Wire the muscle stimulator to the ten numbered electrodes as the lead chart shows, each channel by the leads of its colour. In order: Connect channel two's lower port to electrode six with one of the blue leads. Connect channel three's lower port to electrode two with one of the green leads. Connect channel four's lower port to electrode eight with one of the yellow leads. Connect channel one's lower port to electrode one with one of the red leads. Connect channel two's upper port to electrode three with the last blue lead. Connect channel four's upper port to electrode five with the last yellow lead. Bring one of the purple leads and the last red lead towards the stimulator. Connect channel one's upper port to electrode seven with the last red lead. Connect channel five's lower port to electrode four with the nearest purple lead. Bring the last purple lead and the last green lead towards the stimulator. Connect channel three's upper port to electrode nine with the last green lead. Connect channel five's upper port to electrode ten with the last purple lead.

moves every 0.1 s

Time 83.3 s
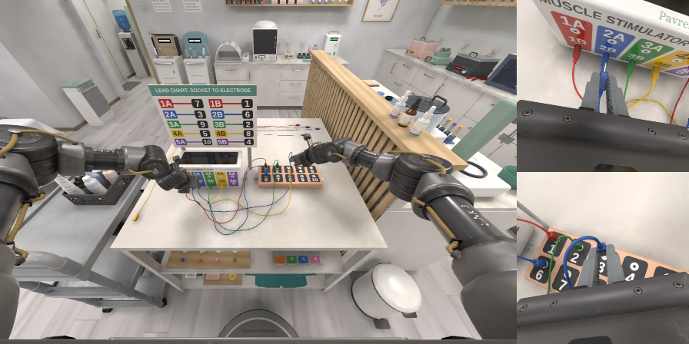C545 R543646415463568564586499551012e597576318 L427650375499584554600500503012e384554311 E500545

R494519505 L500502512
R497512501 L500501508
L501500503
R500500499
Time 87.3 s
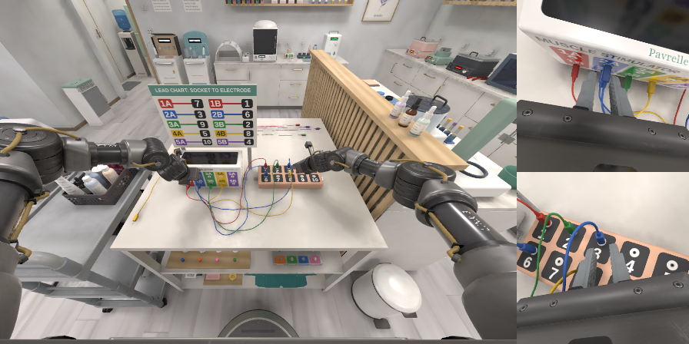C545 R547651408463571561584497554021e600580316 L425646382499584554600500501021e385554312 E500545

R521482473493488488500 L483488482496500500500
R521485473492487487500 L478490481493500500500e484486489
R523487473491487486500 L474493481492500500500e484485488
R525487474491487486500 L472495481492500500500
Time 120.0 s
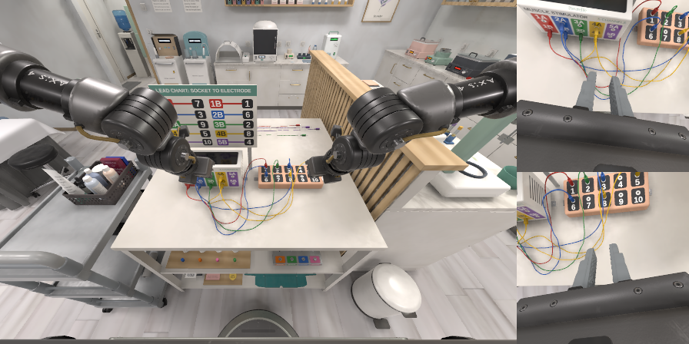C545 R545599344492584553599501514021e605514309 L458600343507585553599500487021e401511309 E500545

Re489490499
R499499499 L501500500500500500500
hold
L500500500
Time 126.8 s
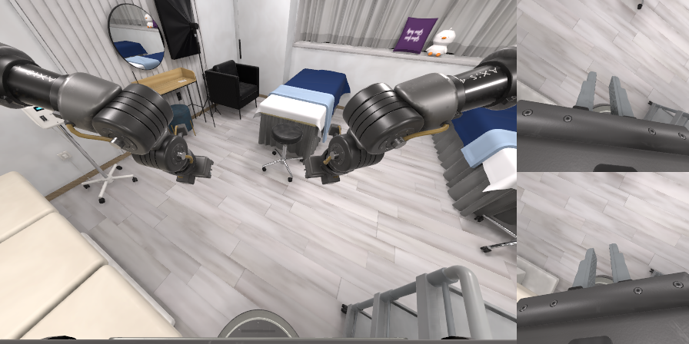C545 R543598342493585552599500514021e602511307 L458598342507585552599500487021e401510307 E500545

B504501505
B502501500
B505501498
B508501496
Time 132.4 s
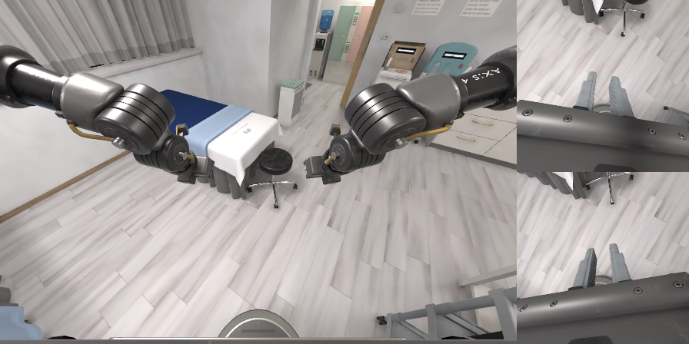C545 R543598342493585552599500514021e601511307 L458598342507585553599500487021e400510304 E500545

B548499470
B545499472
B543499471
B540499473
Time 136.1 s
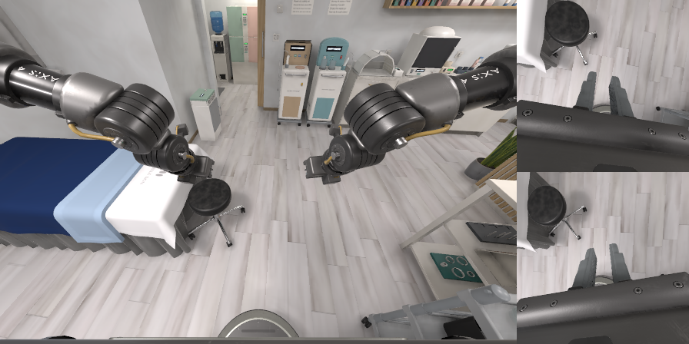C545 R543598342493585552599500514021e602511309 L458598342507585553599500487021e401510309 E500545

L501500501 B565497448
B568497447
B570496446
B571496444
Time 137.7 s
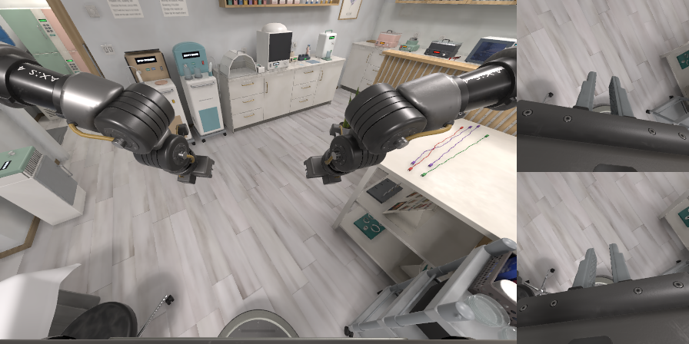C545 R543598341493585552599500514021e602511308 L458598342507585553599500487021e401510308 E500545

B540498469
R499499498 B535498474
B530499480
L499499498 B525499485
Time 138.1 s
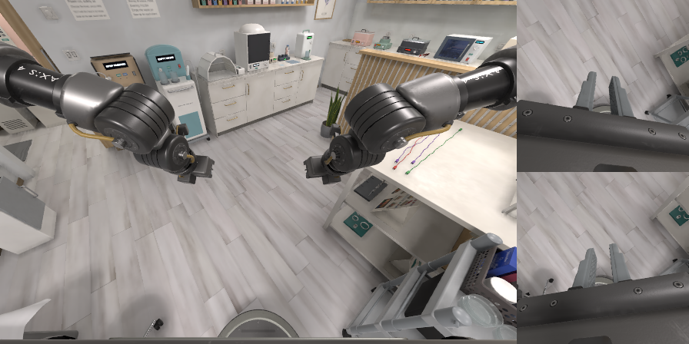C545 R543598342493585552599500514021e602511309 L458598342507585553599500487021e400510308 E500545

R499499499 B518499489
L498499498 B512499492
B506499496
B503499497
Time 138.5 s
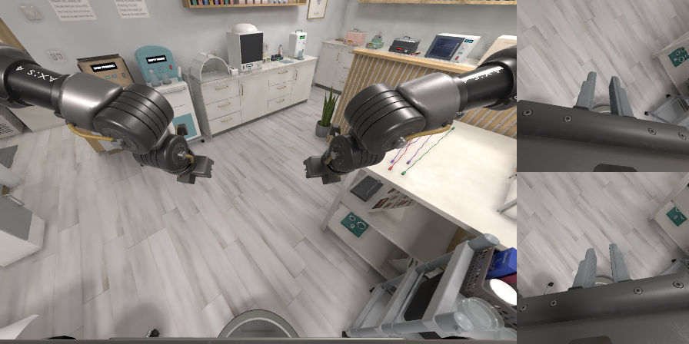C545 R543598342493585552599500514021e602511308 L458598342507585552599500487021e400510307 E500545

B506499493
B512499488
B519499485
B525499483
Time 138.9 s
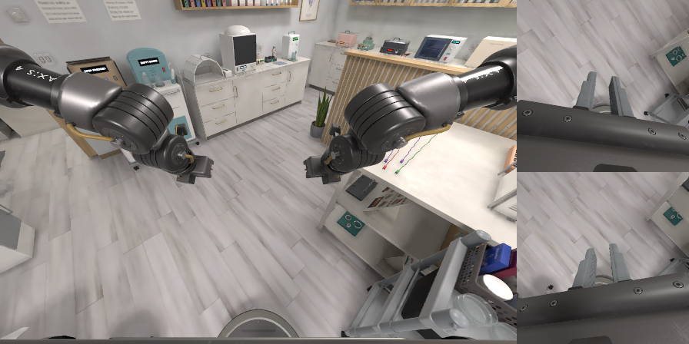C545 R543598342493585553599500514021e602511310 L458598342507584553599500487021e400510309 E500545

B531499481
L501501501 B536499477
B541499472
B546499468
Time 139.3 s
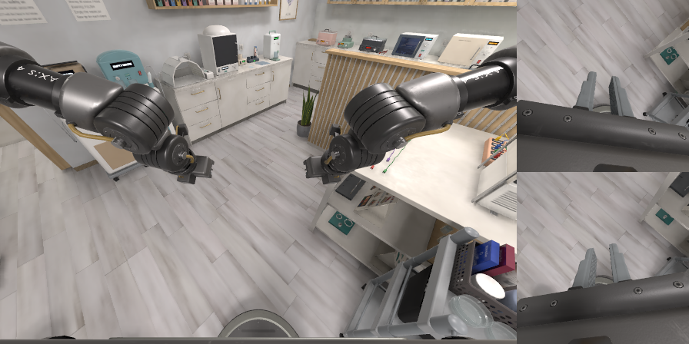C545 R543598342493585552599500514021e602511309 L458598342507585553599500487021e401510309 E500545

B551499464
B555498459
B559498455
R502501500 B562498453
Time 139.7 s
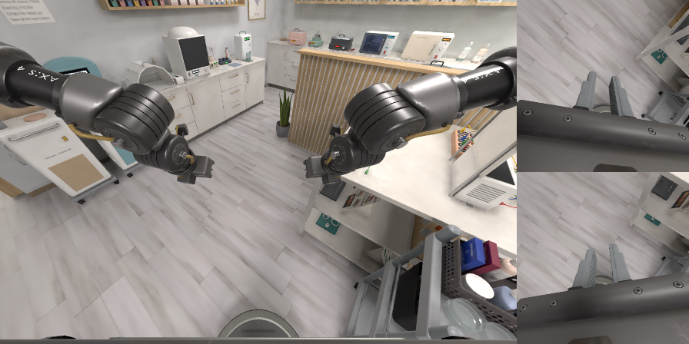C545 R543598342493585552599500514021e602511309 L458598342507585553599500487021e401510308 E500545

B564498450
B567497446
B569497444
L502500502 B570497444
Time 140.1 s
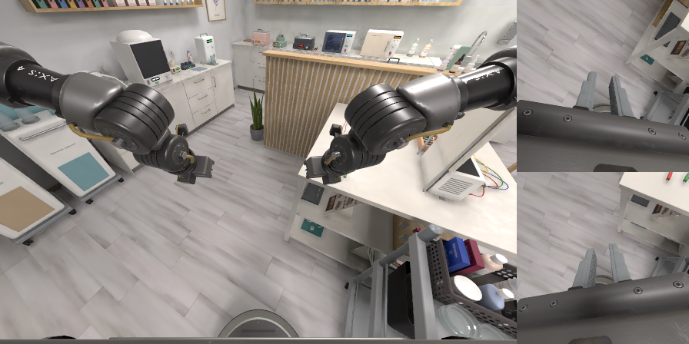C545 R544598342493585552599500514021e602511309 L458598342507585553599500487021e401510309 E500545

B571497443
B571497441
B570497441
B569497442
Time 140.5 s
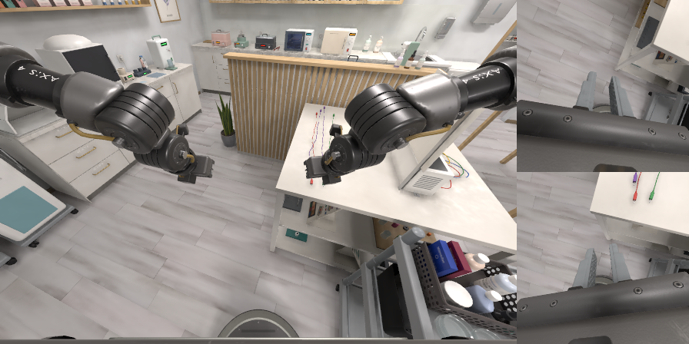C545 R544598341493585552599500514021e602511308 L458598342507585553599500487021e401510308 E500545

B569496443
B566497445
B563497449
B560497451
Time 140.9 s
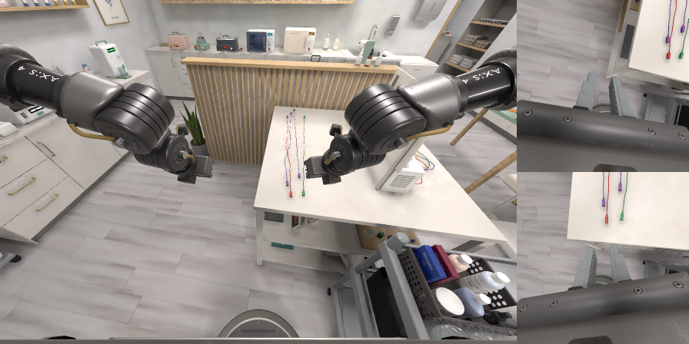C545 R543598341493585552599500514021e602511308 L458598342507585552599500487021e401510308 E500545

B557497453
B552498457
B548498461
B544498464
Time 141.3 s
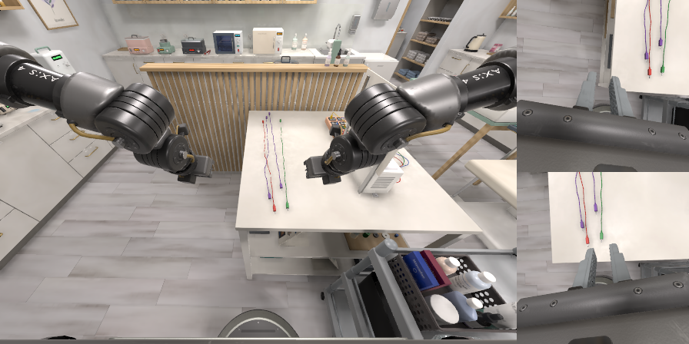C545 R543598342493585552599500514021e602511309 L458598342507585553599500487021e401510308 E500545

B538498469
L499499498 B533499474
B527499480
R499498498 B521499483
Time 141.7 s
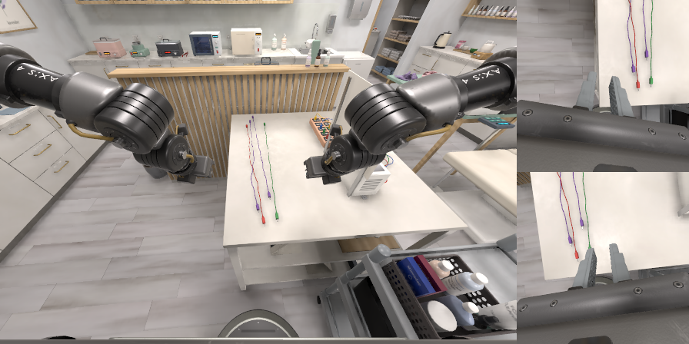C545 R543598341493585552599500514021e602511308 L458598342507585552599500487021e400510308 E500545

R498498499 L499499497 B514499489
L499499497 B509499493
hold
hold
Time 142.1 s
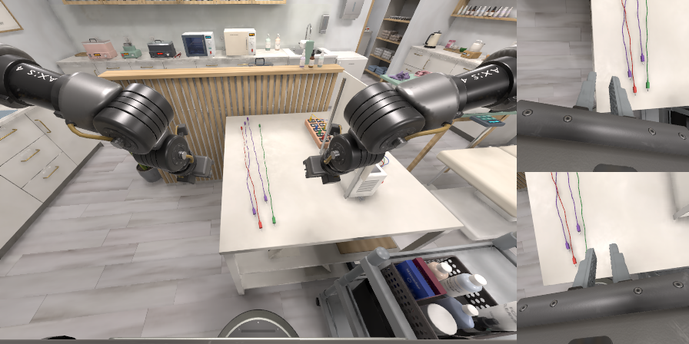C545 R543598342493585552599500514021e602511309 L458598342507585553599500487021e400510308 E500545

hold
hold
hold
hold
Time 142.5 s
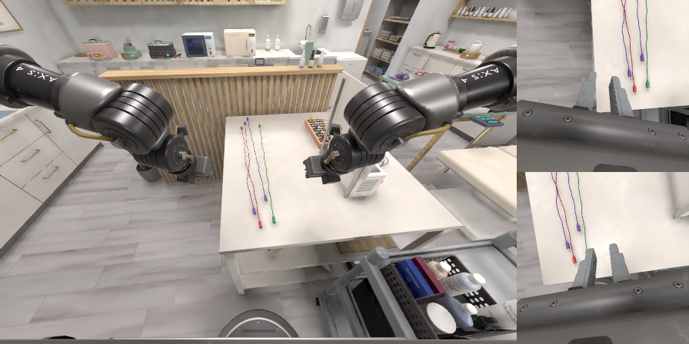C545 R543598342493585552599500514021e602511309 L458598342507585553599500487021e400510308 E500545

hold
R500500499
hold
hold
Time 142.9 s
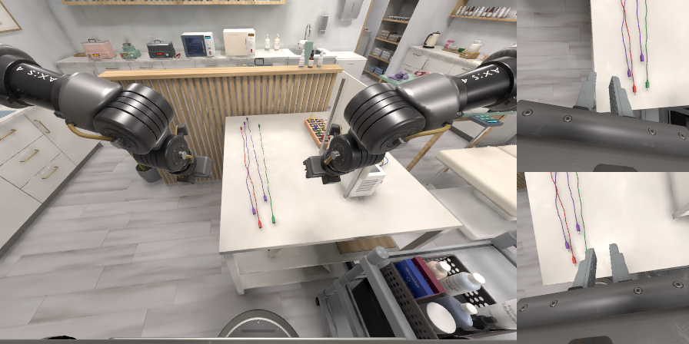C545 R543598342493585552599500514021e602511309 L458598342507585553599500487021e400510308 E500545

L508509503499499500500 B500500500
L516519507497499500500
L524529511495498500500
L529535513494496500500
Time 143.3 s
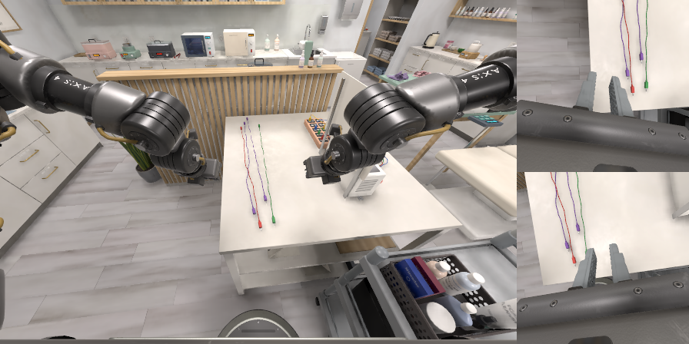C545 R543598342493585552599500514021e602511309 L464605345506587549599500488021e407515314 E500545

L532540514491495499500
L533542514489494499500
L532543513488493499500e536532517
L532543512486492499500e537533514
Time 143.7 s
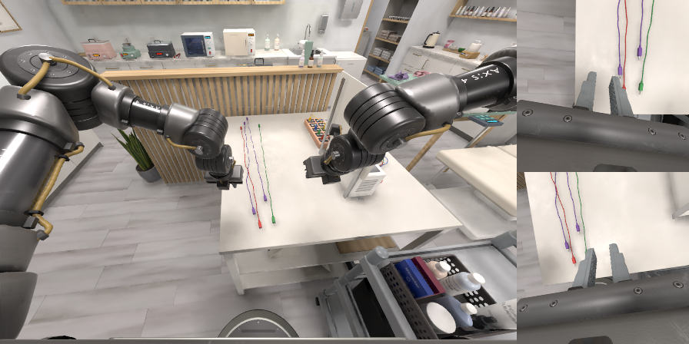C545 R543598342493585552599500514021e602511309 L477623350503593536600498497021e422529322 E500545

L530542512485492499500e535534511
L528541511484491498500e533534508
L523538509484491498500e533533505
L520536507484491499500e533535503
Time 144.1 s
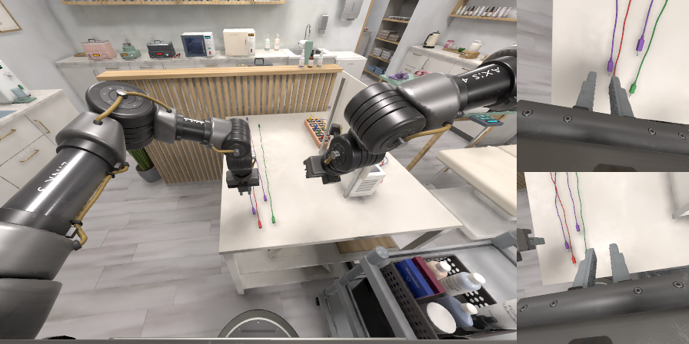C545 R543598342493585552599500514021e601511309 L488639355502599513599497511021e437542326 E500545

L517534505484491499500e535535500
L514532503485491499500
L510529502487493499500
L506523501490494499500
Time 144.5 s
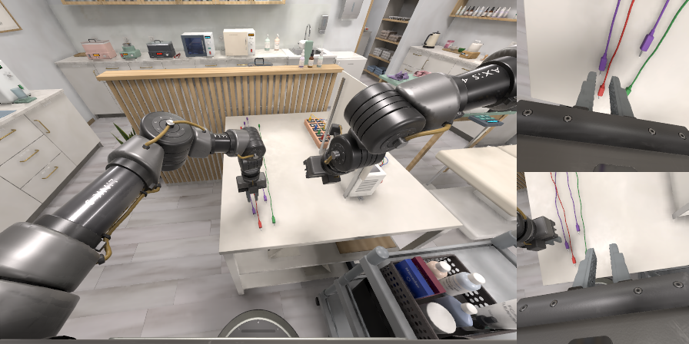C545 R543598342493585552599500514021e602511309 L495653356503600491597499523021e451557325 E500545

L503513500
L500505500499499500500
L499500500
hold
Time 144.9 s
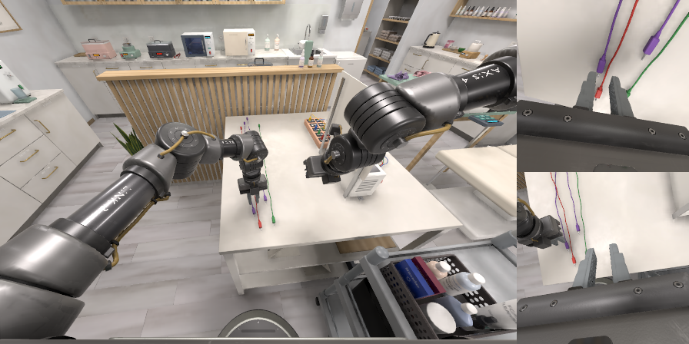C545 R543598342493585552599500514021e602511309 L495657356504599487597500526021e455561324 E500545

hold
hold
L500510499500501500500
L500520497500503500500
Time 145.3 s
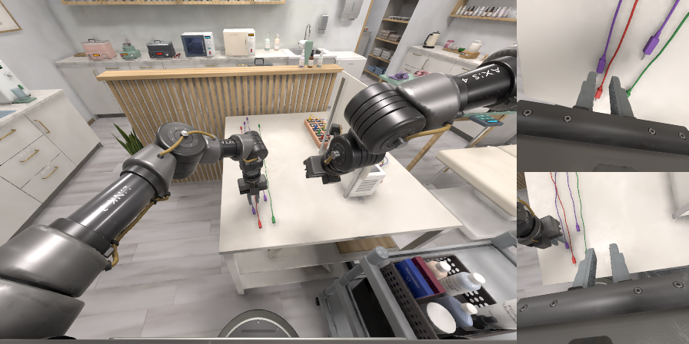C545 R543598342493585552599500514021e602511309 L495658356503599487597500526021e455562324 E500545

L500525495
L500523496500502500500
L501519497
L500515497
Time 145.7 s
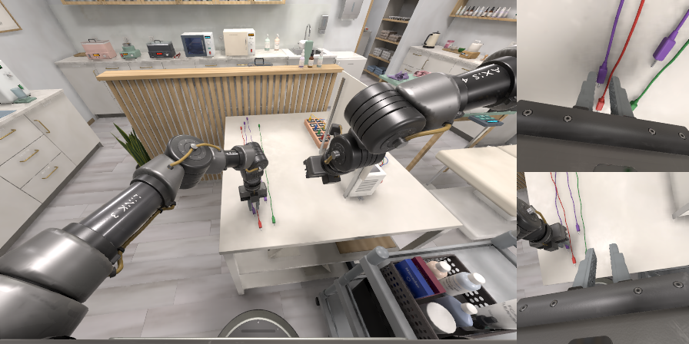C545 R543598342493585552599500514021e602511309 L495668355503599486597500522021e458568322 E500545

L500511498
L500507499
hold
hold
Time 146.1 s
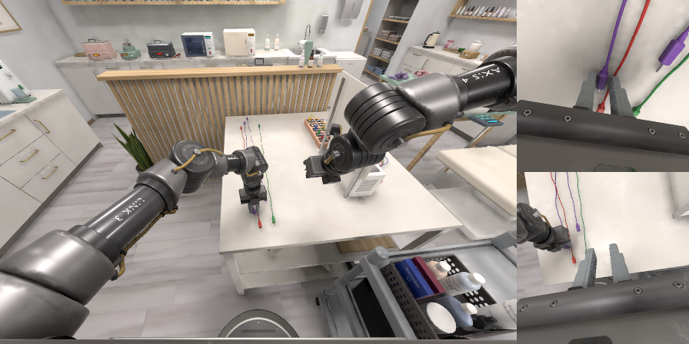C545 R543598342493585552599500514021e602511309 L495671354503599486597500523021e459571322 E500545

L500500500500500500479
hold
hold
hold
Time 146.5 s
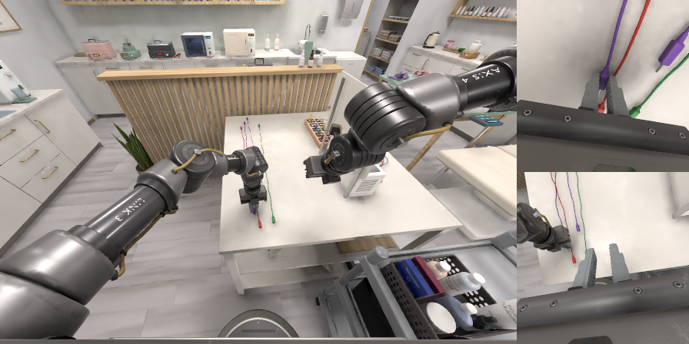C545 R543598342493585552599500514021e602511309 L495671354503599486597500523012e459571322 E500545

L500498499
L500488499
R498501499 L499476500501499499500
R492509497 L497462500504499498500
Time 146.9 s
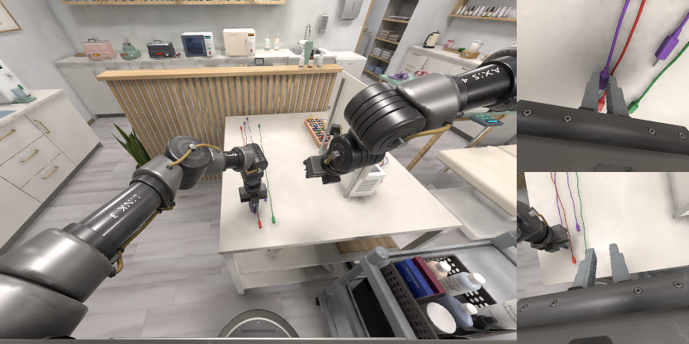C545 R543598342493585552599500514021e601511309 L495666354503599487597500523012e455567323 E500545

R483519496499500500500 L496454498506499497500
R473529494497500499500 L494448497507499496500
R467536492496499499500 L493446497508499496500e461459504
R465542491496499499500 L492444497509499496500e464457500
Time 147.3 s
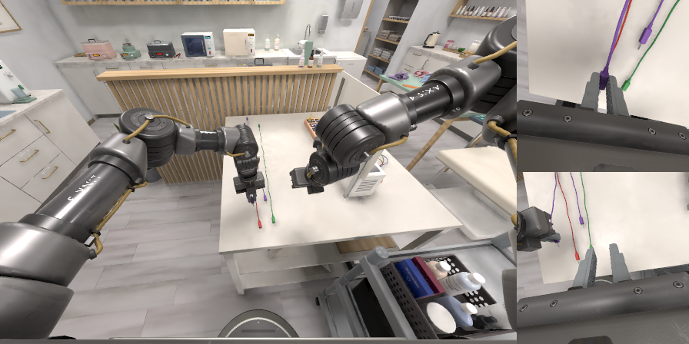C545 R533609339493587549599499515021e588518317 L494646353508600498597492524012e439551326 E500545

R465544491495499499500 L492445496509498495500
R465544491494499499500 L493445495510498495500
R465545492492499499500e462535513 L492445495510498495500
R466547493491498499500e468537510 L490445495510499495500
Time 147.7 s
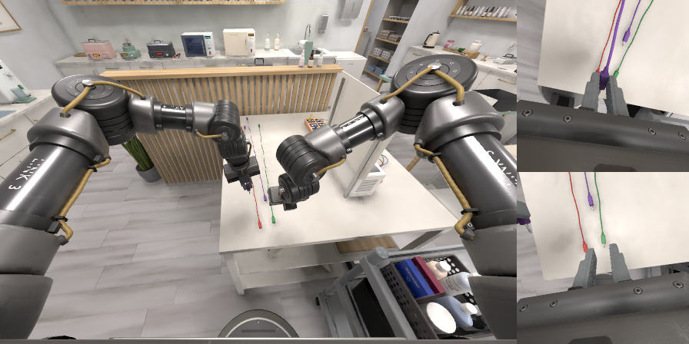C545 R518628336494591541599499516021e570532324 L490622352515598514595482525012e425536324 E500545

R468548494491498499500e471538507 L490446495510499495500
R471548496490498499500e476541505 L490446495511498495500
R475547497489498499500e479540503 L490448494510498496500
R482541500490498499500 L492456495509498496500
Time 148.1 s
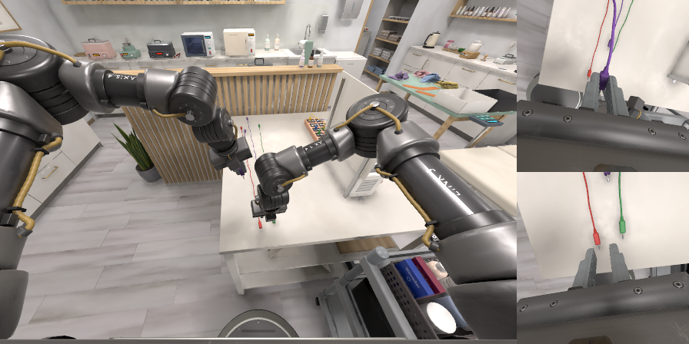C545 R506649334495596527598499519021e559549326 L486600349522593529593471523012e413522318 E500545

R490532502493499499500 L495467496507499497500
R496519502 L497481499
L499493500
L500500500500500500500
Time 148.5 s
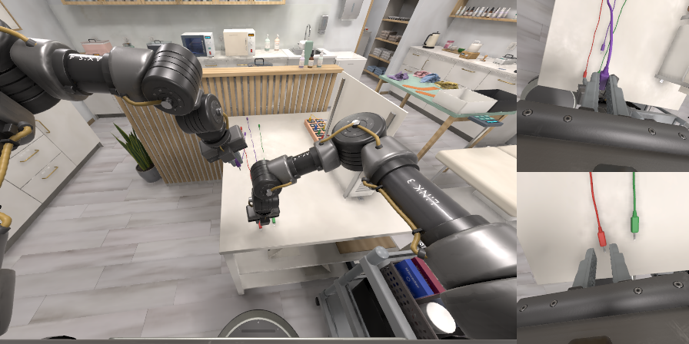C545 R503658335496598521598500520021e557556326 L484591348524591535592467522012e409517315 E500545

hold
hold
R499510501 L497488498502500499500
R498520502500501500500 L495475497505499497500
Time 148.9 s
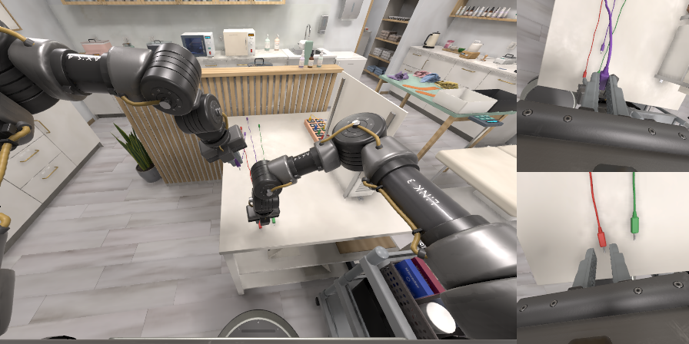C545 R503659335496598521598500520021e556557326 L484590348524590536592466522012e408516314 E500545

R498524503 L492462496508498496500
R498522503500501500500 L491454495510498496500e482474479
R499518503 L490448494511499495500e480472475
R500515502 L489446494511499495500
